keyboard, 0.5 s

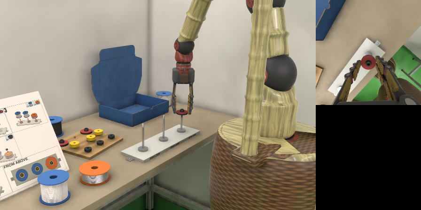R 112 475 1449, 0 100 -1, 100 0 3, 50. Base. Camera 596, 0 30 95, 100 -1 0

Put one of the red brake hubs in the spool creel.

> f9 x11
